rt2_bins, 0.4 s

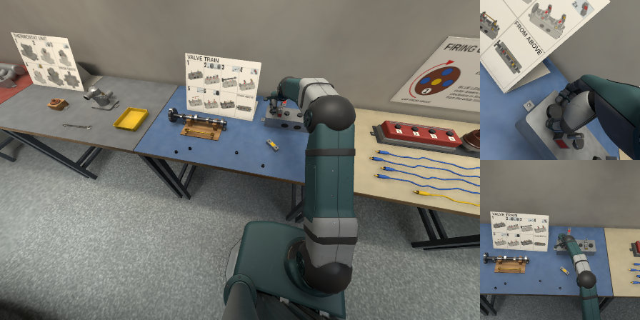R 747 204 88, 0 0 -100, 96 26 0, 39, tips 15 20 125, 21 74 125, 3 74 125. Base. Camera 8 191 680, 52 14 -84, 26 -97 0

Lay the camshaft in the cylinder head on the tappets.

0 125 121 174 134 105 126 151 128 128 128 128 128 128 129 128 128 128 128 128
